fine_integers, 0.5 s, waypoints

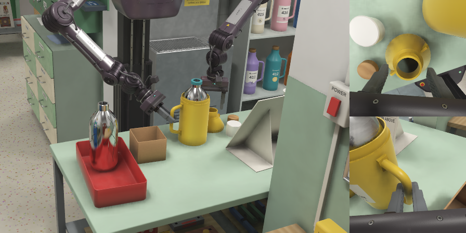R 498 -79 113, 61 58 -54, 69 -72 0, 13. L 416 145 98, 0 0 -100, -45 -89 0, 68. Base. Camera 1995 -845 924, -80 42 -43, 44 90 5
49766,-7885,11267,-23022,-9171,-12596,1333,41589,14496,9839,-30564,7254,-47,6761,0,0,0

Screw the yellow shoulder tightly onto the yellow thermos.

49802,-7870,11253,-23038,-9213,-12644,49,41600,14503,6900,-30547,7261,-46,6761,-4,5,-2
